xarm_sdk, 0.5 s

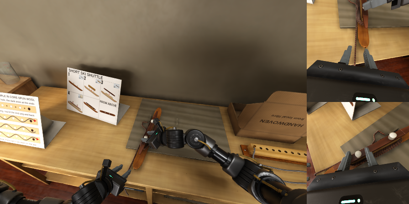R 530 -13 884, 51 57 -64, 74 -67 0, 42. L 375 100 866, 61 -42 -67, -57 -82 0, 37. Base. Camera 132 -8 1521, 72 -8 -69, -10 -99 0
right.set_servo_cartesian([530.1, -13.1, 884.1, -179.6, -50.0, 47.6])
right.set_gripper_position(322)
left.set_servo_cartesian([375.5, 100.2, 865.8, 179.6, -47.9, -34.2])
left.set_gripper_position(283)
base.move(0.0, 0.0, 0.0)

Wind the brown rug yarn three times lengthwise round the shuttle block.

right.set_servo_cartesian([500.5, -71.4, 971.1, -179.8, -50.0, 47.7])
left.set_servo_cartesian([418.2, 118.2, 986.4, 179.7, -50.9, -45.7])
left.set_gripper_position(306)
